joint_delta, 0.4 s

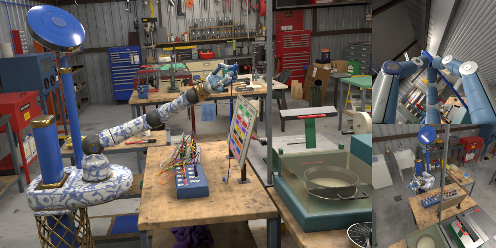R joints -15 75 -112 67 4 -5 -97, 710 -346 1497, 57 -69 45, 29 -34 -89, 7, tips 0 -18 147, 8 1 143, -9 1 143. Torso joints 579. Base. Camera 471 -1662 1685, 3 96 -27, 100 -6 -7

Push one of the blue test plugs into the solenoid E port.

R563484449397520538525501t500501500i482496489m517496489
